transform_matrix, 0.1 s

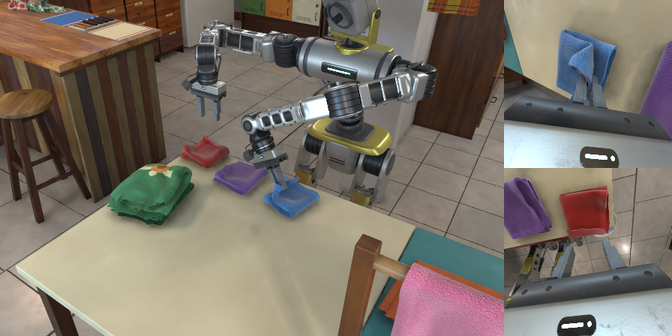R 308 -358 991, 0 0 -100, 6 -100 0, 52. L 374 -27 878, 10 56 -82, -14 -81 -57, 7. Base. Camera 1286 509 1659, -68 -48 -56, -58 81 1
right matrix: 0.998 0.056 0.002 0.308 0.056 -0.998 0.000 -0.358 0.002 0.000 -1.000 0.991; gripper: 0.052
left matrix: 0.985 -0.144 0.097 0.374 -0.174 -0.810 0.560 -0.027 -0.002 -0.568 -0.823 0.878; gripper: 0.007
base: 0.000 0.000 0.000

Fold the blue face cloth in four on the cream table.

right matrix: 0.998 0.056 0.002 0.308 0.056 -0.998 0.001 -0.358 0.002 0.000 -1.000 0.991
left matrix: 0.985 -0.142 0.096 0.373 -0.172 -0.807 0.564 -0.027 -0.002 -0.572 -0.820 0.878; gripper: 0.005
